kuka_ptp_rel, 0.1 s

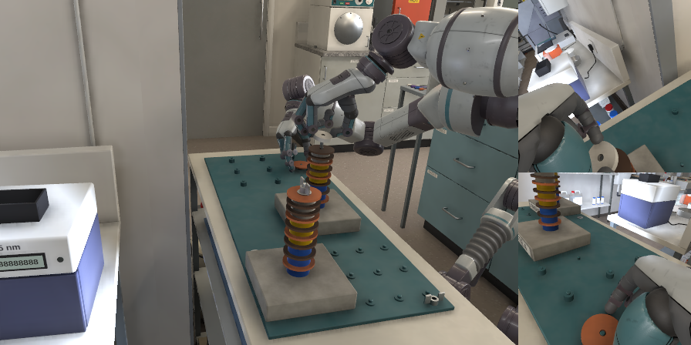R joints 10 50 53 124 91 -86 7, 469 -503 30, -5 42 -91, 99 13 0, 43, tips 21 14 153, 21 102 155, 9 54 92. L joints 146 15 -91 103 80 -63 66, 665 -255 212, -7 -14 -99, -85 53 -1, 20, tips 24 -30 133, 26 -84 135, 8 -56 80. Torso joints 272. Camera 1363 349 506, -60 -70 -39, -77 64 3

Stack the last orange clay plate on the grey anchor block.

R: PTP_REL {A1 0.01, A2 0.05, A3 -0.03, A4 0.06, A5 -0.03, A6 0.02, A7 0.09}
R: GRIP(36.2)
R: SET_thumb({thumb_x 0.0, thumb_y 0.9, thumb_z 0.0})
R: SET_index({index_x 0.0, index_y -1.3, index_z 0.0})
L: PTP_REL {A1 -0.11, A2 -0.48, A3 -0.22, A4 -0.64, A5 0.67, A6 -0.79, A7 -0.70}
L: GRIP(18.5)
L: SET_middle({middle_x 0.0, middle_y 0.5, middle_z 1.6})
